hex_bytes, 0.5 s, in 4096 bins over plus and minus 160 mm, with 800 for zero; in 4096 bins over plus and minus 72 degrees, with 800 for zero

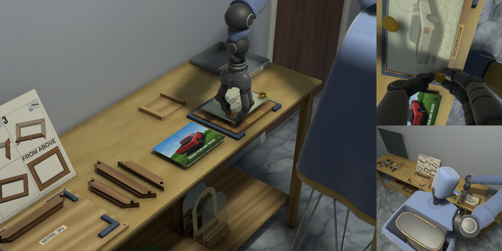R 164 1185 1825, 0 100 0, 86 0 -51, 14, tips 0 -22 176, 15 14 178, -15 14 178. Base. Camera 1253, 0 56 83, 100 0 0

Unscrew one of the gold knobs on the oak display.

8008008007FA80022CFFF800800800800800800800800800800800800
